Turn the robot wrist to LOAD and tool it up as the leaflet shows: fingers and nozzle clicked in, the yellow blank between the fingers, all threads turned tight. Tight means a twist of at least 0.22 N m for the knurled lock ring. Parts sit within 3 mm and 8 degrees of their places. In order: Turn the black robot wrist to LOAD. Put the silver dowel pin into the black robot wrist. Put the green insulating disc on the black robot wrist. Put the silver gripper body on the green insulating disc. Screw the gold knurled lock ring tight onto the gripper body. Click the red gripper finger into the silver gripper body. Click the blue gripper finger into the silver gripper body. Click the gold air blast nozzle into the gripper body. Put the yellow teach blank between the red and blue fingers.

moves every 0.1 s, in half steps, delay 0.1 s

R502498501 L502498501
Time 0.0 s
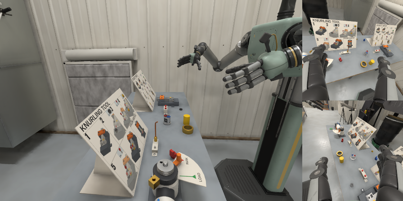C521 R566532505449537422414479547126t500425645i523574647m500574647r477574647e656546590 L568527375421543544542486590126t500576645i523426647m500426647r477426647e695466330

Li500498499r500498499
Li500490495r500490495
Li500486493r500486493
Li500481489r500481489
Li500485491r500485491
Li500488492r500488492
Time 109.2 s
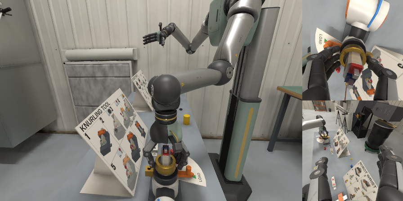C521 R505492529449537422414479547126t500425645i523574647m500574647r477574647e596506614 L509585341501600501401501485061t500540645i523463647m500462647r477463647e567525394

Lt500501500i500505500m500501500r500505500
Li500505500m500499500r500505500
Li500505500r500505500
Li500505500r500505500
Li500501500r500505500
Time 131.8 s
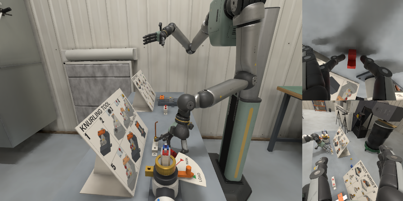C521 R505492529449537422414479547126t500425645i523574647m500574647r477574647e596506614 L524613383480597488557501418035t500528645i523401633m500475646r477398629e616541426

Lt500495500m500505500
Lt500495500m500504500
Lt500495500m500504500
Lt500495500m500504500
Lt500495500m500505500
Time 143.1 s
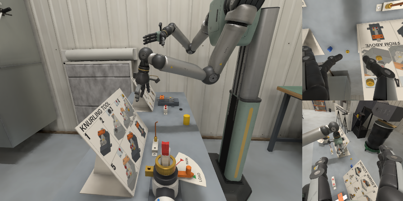C521 R505492529449537422414479547126t500425645i523574647m500574647r477574647e596506614 L482569451482598507465500406051t500535645i523400631m500466647r477397629e577537443

L481536555501536503500
L481538552502536501500
L481540552502536501500
L481544552502538501500
L482548550503538502500
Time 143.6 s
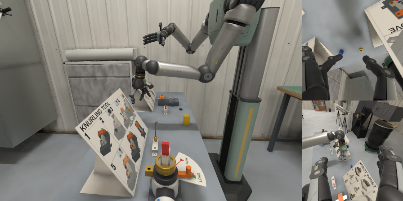C521 R505492529449537422414479547126t500425645i523574647m500574647r477574647e596506614 L477580466484598513435500424051t500535645i523400631m500466647r477397629e571534443

L480548549503536502500
L479548548503536502500
L479550548503536502500
L480548546503534502500
L482544543503532502500
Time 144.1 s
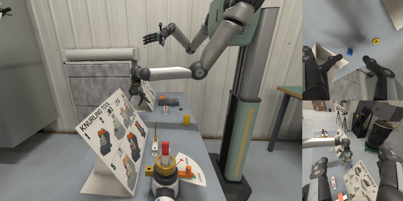C521 R505492529449537422414479547126t500425645i523574647m500574647r477574647e596506614 L471594481489597520413500451051t500535645i523400631m500466647r477397629e558528442

L487534532502526501500
L491524521502518501500
L497512512502510501500
L501502503502504501500
hold
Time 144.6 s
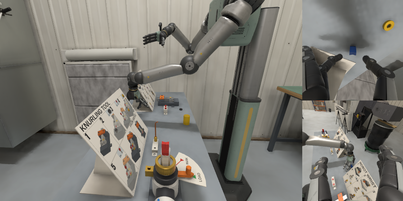C521 R505492529449537422414479547126t500425645i523574647m500574647r477574647e596506614 L468602489493597523405501468051t500535645i523400631m500466647r477397629e551523442

hold
hold
hold
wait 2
L502496497
hold
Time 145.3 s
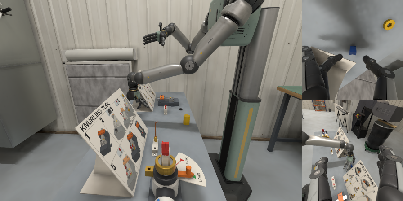C521 R505492529449537422414479547126t500425645i523574647m500574647r477574647e596506614 L468601488493597523405500468051t500535645i523400631m500466647r477397629e551523442

hold
L501514503500498500500t500499500i500498498m500501500
L499530509t500496500m500504500
L498536511t500495500m500505500
L499536509502498501500t500495500m500505500
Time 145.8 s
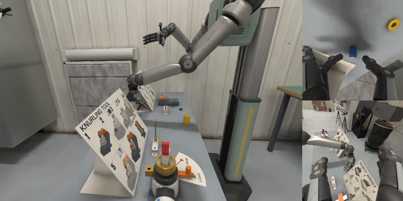C521 R505492529449537422414479547126t500425645i523574647m500574647r477574647e596506614 L467608491493597523406501467045t500532645i523401632m500470647r477397629e548520443

L498530506t500495500i500497497m500505500
L501524503t500495500m500505500
Lt500495500m500505500
L504502498t500495500m500505500
L504498498t500495500m500505500
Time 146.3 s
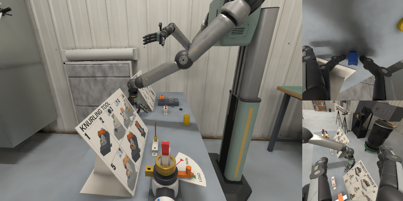C521 R505492529449537422414479547126t500425645i523574647m500574647r477574647e596506614 L467613491492597524406501466031t500525645i523401632m500477647r477397629e544516445

Lt500495500m500505500
Lt500495500m500505500
Lt500496500m500505500
Lt500496500m500505500
Lt500496500m500505500
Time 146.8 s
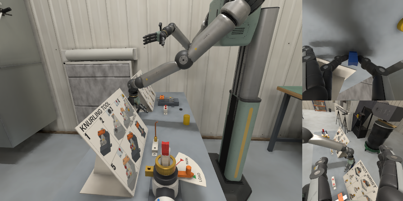C521 R505492529449537422414479547126t500425645i523574647m500574647r477574647e596506614 L467613492492597524406501466019t500520645i523401632m500483647r477397629e544516445

Lt500496500m500501500
Lt500492497i500498498m500514494r500501501
Lt500483492i500501500m500528486r500504504
Lt500476487i500503503m500537477r500507506
L504492498i500505503m500536478r500507506
L505476496500498500500t500477489i500504503m500537478r500506505
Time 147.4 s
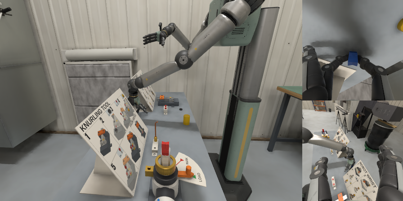C521 R505492529449537422414479547126t500425645i523574647m500574647r477574647e596506614 L467613492492597524406501466013t500516644i523405636m500485646r477402633e545517445

L505462492500496500500i500506504r500507505e523522494
L513460480498486499500i500507504e535532489
L519466470499476497500i500505503r500504503e544538488
L522470459501470498500i500505503r500504503
L525470454501466498500i500505503
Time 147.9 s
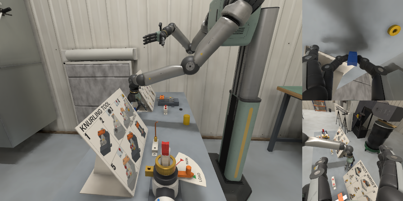C521 R505492529449537422414479547126t500425645i523574647m500574647r477574647e596506614 L470603485489597522413501451013t500516644i523414641m500485646r477410640e557527441

L526468452499466497500i500504502r500501500
L525468454499466497500
L524466456499464497500
L525468454499464497500i500502501
L525468454499466497500
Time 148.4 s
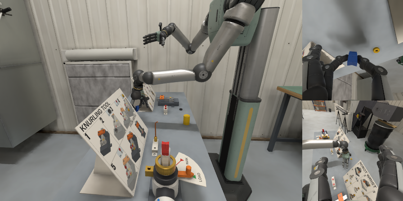C521 R505492529449537422414479547126t500425645i523574647m500574647r477574647e596506614 L476595473485597517434503425013t500516644i523418644m500485646r477416643e570535440

L525466454499464497500
L525466454501464498500
L524468451501464498500
L524468449499464497500
L525470447498464499500
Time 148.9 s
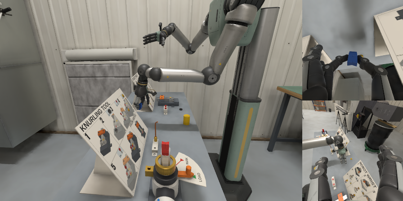C521 R505492529449537422414479547126t500425645i523574647m500574647r477574647e596506614 L482587461482598512461504408013t500516644i523420644m500485646r477416643e580538439

L524472444500466500500
L525470440500466500500
L524472437498464499500
L524472432498464499500
L524474430500464500500
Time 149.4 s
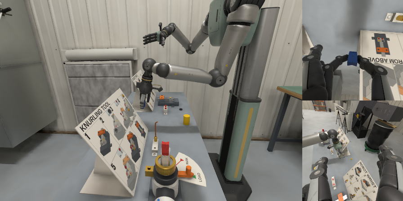C521 R505492529449537422414479547126t500425645i523574647m500574647r477574647e596506614 L488578442480598504498504400013t500516644i523420644m500485646r477416643e587540435

L523474427497464501500
L524476425497466501500
L524476423497466501500
L524478418497464501500
L524476415497464501500e507500459
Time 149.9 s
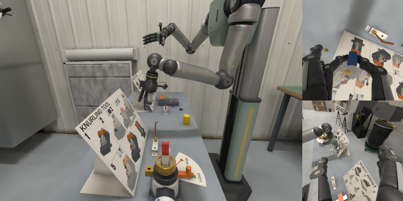C521 R505492529449537422414479547126t500425645i523574647m500574647r477574647e596506614 L494572421479598495532502405013t500516644i523420644m500485646r477416643e592541428

L523478417498464499500e504498460
L522480414498464499500e501496465
L522480414497464501500e500496467
L522480414497464501500
L522480414497464501500
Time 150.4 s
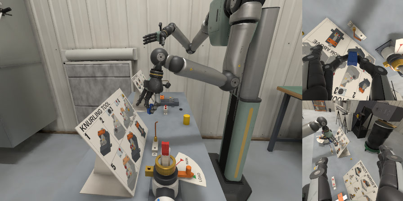C521 R505492529449537422414479547126t500425645i523574647m500574647r477574647e596506614 L499567400482598487559500420013t500516644i523420644m500485646r477416643e593541419

L520482413497464501500
L519484412498466499500
L518484409500464500500
L517484411499464502500
L520484410499464502500
